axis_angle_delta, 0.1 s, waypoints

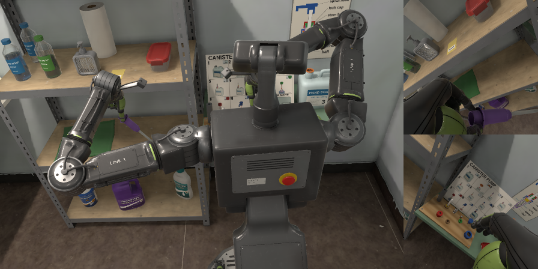R 279 3 1079, 0 0 -100, 100 0 0, 96, tips 15 -12 123, 21 106 124, 4 106 125, -13 107 122, -28 104 102. L 299 463 1052, -1 6 -100, -97 -23 0, 11, tips 16 -28 124, 16 -63 126, 7 -45 63, -10 -43 56, -22 -42 51. Base. Camera -655 140 1742, 76 4 -65, -3 -100 -9

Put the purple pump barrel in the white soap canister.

right position: 0.1 -0.1 0.0; rotation: -0.72 0.62 -0.31 0.1; thumb: 0.0 0.0 0.0
left position: 0.0 -0.1 0.1; rotation: 0.02 -0.97 0.25 0.2; gripper: 0.0; thumb: 0.2 -1.7 -0.5; index: 0.2 1.7 -0.5; middle: 0.0 0.0 0.0; ring: 0.0 0.1 0.0; little: 0.0 0.0 0.0
base: 4.0 -11.2 0.2
